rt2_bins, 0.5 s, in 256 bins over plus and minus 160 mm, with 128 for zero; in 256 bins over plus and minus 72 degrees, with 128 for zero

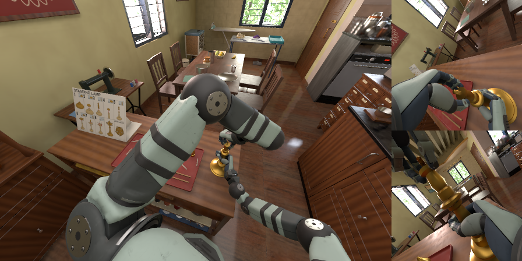R 523 162 955, 17 98 -2, 98 -17 2, 0, tips 13 39 102, 18 42 105, 4 36 102, -10 38 102. L 515 126 1065, 0 1 -100, -38 -92 -1, 24, tips 13 -19 105, 20 -55 106, 5 -55 106, -9 -34 55. Base. Head 33 46. Camera 123 44 1548, 58 37 -72, 54 -84 0

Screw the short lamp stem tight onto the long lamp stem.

0 128 128 128 128 128 128 255 128 128 128 128 128 128 128 128 128 128 128 128 128 128 128 128 128 124 238 129 113 124 127 132 126 128 132 125 128 128 126 128 128 128 128 128
